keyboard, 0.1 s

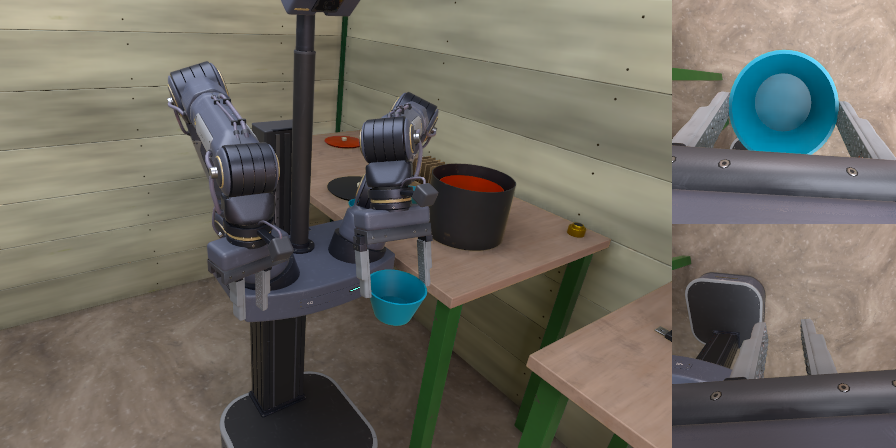R -106 435 581, 0 100 0, -73 0 -68, 30. L 119 399 610, 13 94 -32, -93 0 -38, 95. Base. Camera 681, 3 44 90, 100 -6 0

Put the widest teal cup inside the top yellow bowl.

L> x3 B 0 -1 0.2
